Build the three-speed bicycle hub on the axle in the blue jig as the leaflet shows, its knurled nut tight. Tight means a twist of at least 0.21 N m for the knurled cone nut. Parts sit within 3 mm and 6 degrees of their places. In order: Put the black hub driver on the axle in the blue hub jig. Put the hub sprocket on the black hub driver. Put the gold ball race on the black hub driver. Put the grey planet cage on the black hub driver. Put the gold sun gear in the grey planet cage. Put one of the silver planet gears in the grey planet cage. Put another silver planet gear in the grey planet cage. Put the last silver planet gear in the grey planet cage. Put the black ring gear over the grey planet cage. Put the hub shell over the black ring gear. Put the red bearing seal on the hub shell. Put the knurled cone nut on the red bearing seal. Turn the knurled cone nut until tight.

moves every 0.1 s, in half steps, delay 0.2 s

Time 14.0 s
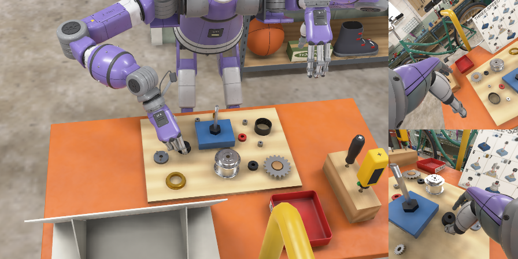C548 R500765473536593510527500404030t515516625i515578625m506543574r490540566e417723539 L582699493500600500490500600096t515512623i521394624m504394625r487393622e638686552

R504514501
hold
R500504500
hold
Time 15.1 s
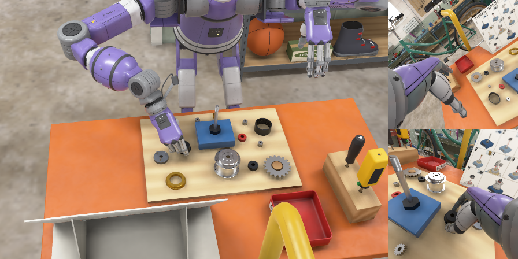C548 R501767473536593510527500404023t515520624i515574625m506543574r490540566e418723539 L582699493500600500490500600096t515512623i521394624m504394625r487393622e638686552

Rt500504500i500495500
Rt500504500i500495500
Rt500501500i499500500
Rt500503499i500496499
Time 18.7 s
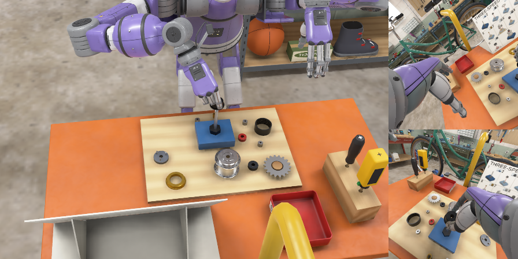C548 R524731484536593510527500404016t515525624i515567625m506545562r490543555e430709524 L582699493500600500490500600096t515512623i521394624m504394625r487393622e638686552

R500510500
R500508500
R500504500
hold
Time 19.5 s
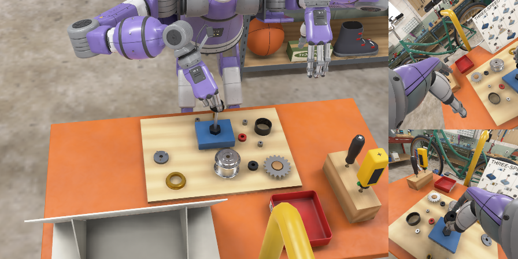C548 R524733484536593510527500404016t515525624i515567625m506545562r490543555e430710524 L582699493500600500490500600096t515512623i521394624m504394625r487393622e638686552

R500532500
R500536500
R500536500
R500536500
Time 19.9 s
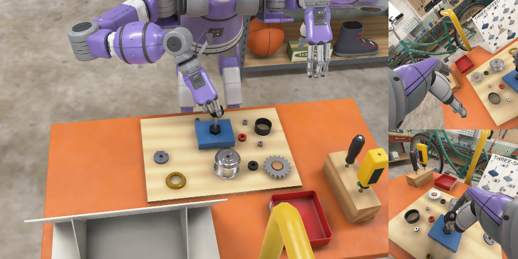C548 R524740484536593510527500404016t515525624i515567625m506545562r490543555e430713525 L582699493500600500490500600096t515512623i521394624m504394625r487393622e638686552

R500538500
R500536500
R498536501e497510503
R498532501
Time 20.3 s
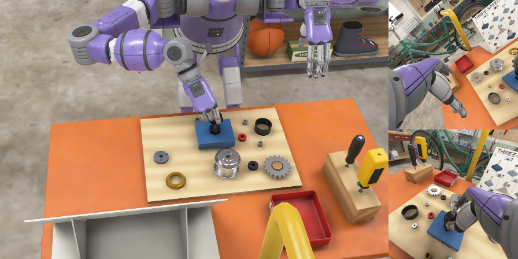C548 R524748484536593510527500404016t515525624i515567625m506545562r490543555e429717525 L582699493500600500490500600096t515512623i521394624m504394625r487393622e638686552

R500526500
R500518500
R500512500
R500508500
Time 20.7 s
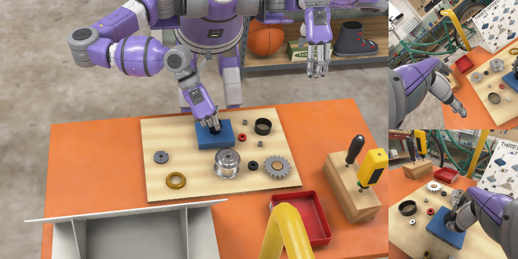C548 R524754484536593510527500404016t515525624i515567625m506545562r490543555e428719526 L582699493500600500490500600096t515512623i521394624m504394625r487393622e637687552

R500506500t500509498i501492498
Rt500503500i500497500
Rt500499500i500501500
Rt500499500i500501500
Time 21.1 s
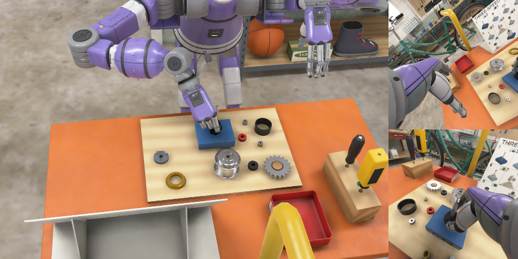C548 R524755484536593510527500404016t515525624i515567625m506545562r490543555e428720526 L582699493500600500490500600096t515512623i521394624m504394625r487393622e637686552

Rt500498500i500502500
Rt500498500i500502500
Rt500496500i500504500
Rt500497500i500504500m500499503r500499503
Rm500499507r500499505
R500498500i500502500m500499508r500499505
R492494496t500494500i500507500m500500506r500499505
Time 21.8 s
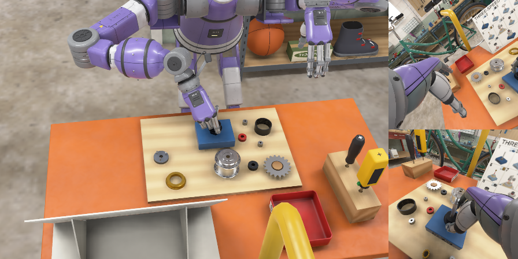C548 R524756484536593510527500404023t515520624i515572625m506544563r490543556e428720526 L582699493500600500490500600096t515512623i521394624m504394625r487393622e637687552

R483488493500498500500t500488500i500512500m500500505r500499505
R471474485500494500500t500484500i500516500r500499504
R466462474500492500500t500482500i500517500r500499503
R479454458500490500500t501487500i501512500
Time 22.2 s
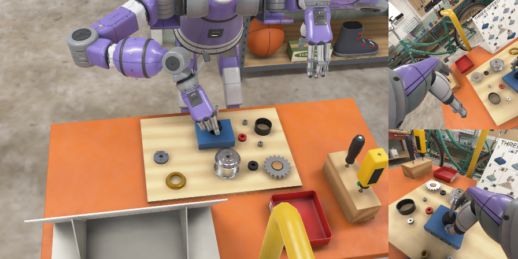C548 R523754484536593510528500404032t515514624i515580626m506543572r490541563e427720527 L582699493500600500490500600096t515512623i521394624m504394625r487393622e637687552

R503454446500486500500
R534464440500484500500e543484460
R559476439499482498500t500499500e566486445
R578490443497482499500
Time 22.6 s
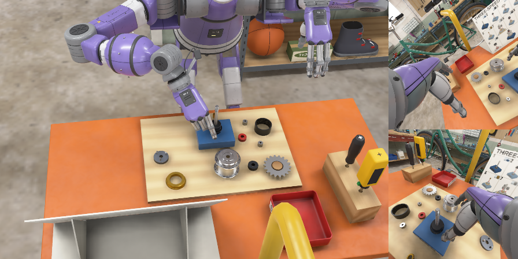C548 R519745475535593513535500406059t515496624i515597626m506543574r490540566e427717527 L582699493500600500490500600096t515512623i521394624m504394625r487393622e637686552

R587502446498484501500
R593512451498488501500
R595522457499492498500
R595532463e588510467
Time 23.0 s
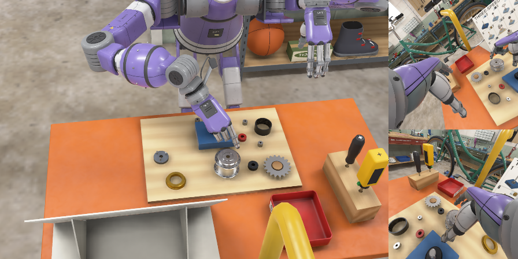C548 R534742463533593517548500412060t515495624i515598626m506543574r490540566e443715515 L582699493500600500490500600096t515512623i521394624m504394625r487393622e637686552

R591540469498500501500e584508475
R581548476
R565554486
R544550493
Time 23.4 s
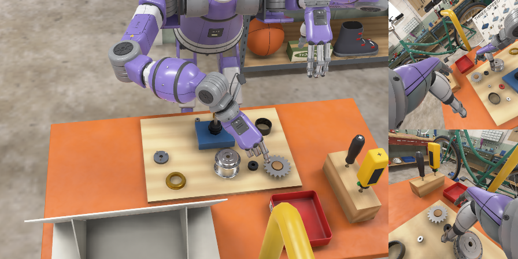C548 R554748455532593519551500414060t515495624i515598626m506543574r490540566e463717507 L582699493500600500490500600096t515512623i521394624m504394625r487393622e638686552

R532544500
R517532500
R509520501
R503510501
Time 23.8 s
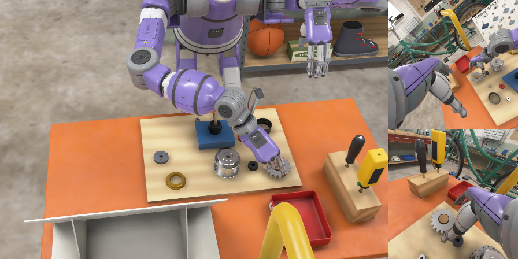C548 R564759453532593519551500414060t515495624i515598626m506543574r490540566e473722506 L582699493500600500490500600096t515512623i521394624m504394625r487393622e637686552

hold
hold
hold
hold
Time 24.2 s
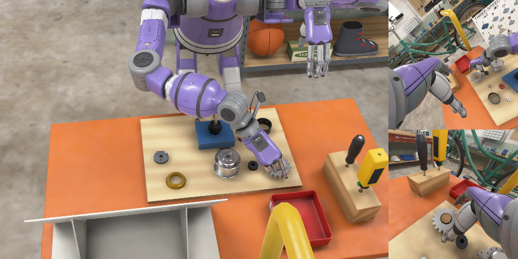C548 R566761454532593518551499414060t515495624i515598626m506543574r490540566e474723506 L582699493500600500490500600096t515512623i521394624m504394625r487393622e638686552

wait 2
R505506502
R508514506
R513520508
R513522508
R510520505
R505516502t500503500i500498500
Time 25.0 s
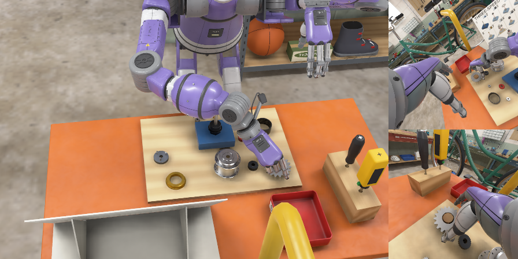C548 R567764454532593518551499414060t515495624i515598626m506543574r490540566e475725506 L582699493500600500490500600096t515512623i521394624m504394625r487393622e638686552

Rt500505500i500496500
Rt500505500i500496500
R500500500t500505500i500496500
Rt500505500i500496500
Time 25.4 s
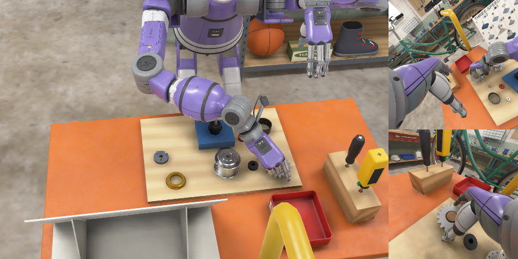C548 R569767455532593518551499414056t515498624i515595626m506543574r490540566e476726506 L582699493500600500490500600096t515512623i521394624m504394625r487393622e638686552

Rt500505500i500496500
Rt500504500i500496500
Rt500499500i500496500
Rt500502500i500499500
Rt500507500i500495500m500500499r500500499
Rt500511500i500492500m500500497r500500497
hold
Rt500511500i500490500m500500497r500500497
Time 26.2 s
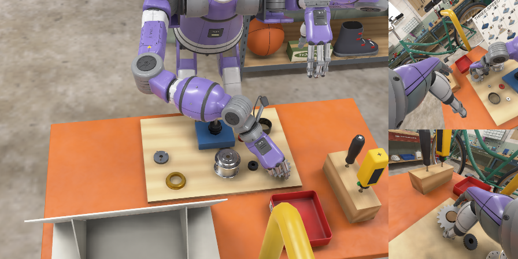C548 R569767455532593518551499414046t515505624i515588626m506543573r490540565e476726506 L582699493500600500490500600096t515512623i521394624m504394625r487393622e638686552

R500498500m500500497r500500497
R500490500m500500497
R498480501m500500497r500500497e496484499
R496464501e495474498
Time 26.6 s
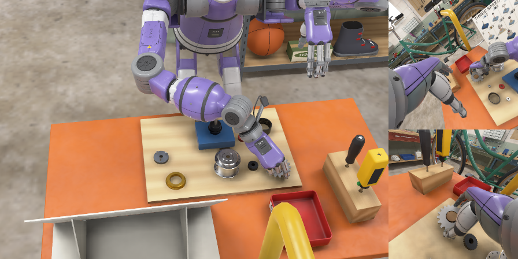C548 R569767455532593518551499414045t515506624i515588625m506543569r490540561e476726506 L582699493500600500490500600096t515512623i521394624m504394625r487393622e638686552

R491452505t501511500m500500497r500501497
R479434514
R465422523
R449418535m500501498r500501499
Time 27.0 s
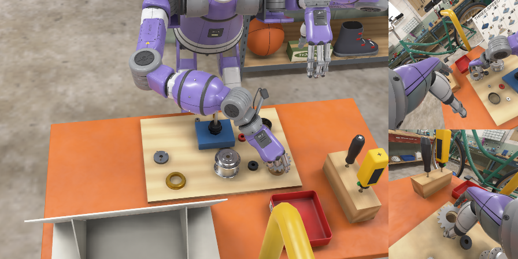C548 R567759456532593518551499414045t514506624i515588625m506544566r490541558e474722506 L582699493500600500490500600096t515512623i521394624m504394625r487393622e638686552

R435426544
R425434547e421466521
R420442551m500501499r500501499e413468530
R416452557502498499500
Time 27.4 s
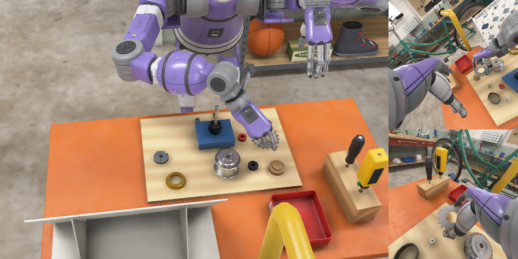C548 R556742464533593517550498414045t515506624i515588625m506544563r490542557e463715507 L582699493500600500490500600096t515512623i521394624m504394625r487393622e638686552

R414458557
R413470555
R419480553
R432496547
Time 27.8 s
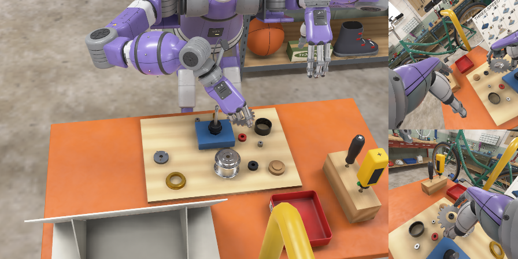C548 R538733475533593517551498414046t515506624i515588625m506545563r490543556e445711514 L582699493500600500490500600096t515512623i521394624m504394625r487393622e638686552

R449514535
R470536519
R489552506
R498560501e492522507
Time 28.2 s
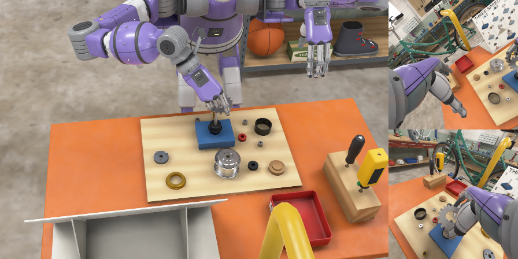C548 R525733484533593518551498414046t515506624i515588625m506545563r490543556e431712524 L582699493500600500490500600096t515512623i521394624m504394625r487393622e638686552

R500560500e492518507
R500556500
R500548500
R500536500
